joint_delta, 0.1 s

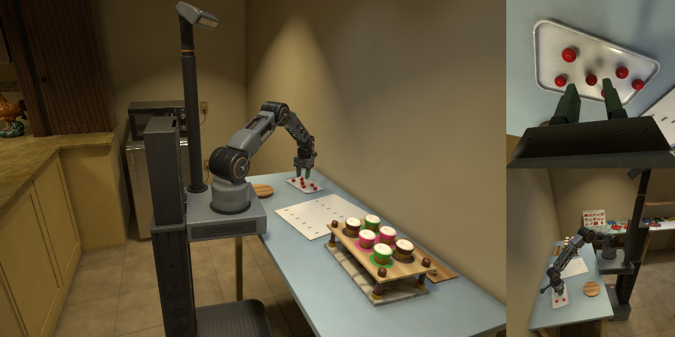R joints -40 56 72 0 51 -7, 496 360 919, 0 0 -100, 73 -69 0, 37. Torso joints 580. Base. Camera -61 -987 1522, 19 91 -37, 98 -20 1

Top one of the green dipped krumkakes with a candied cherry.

R501512499500489499500 B500500500
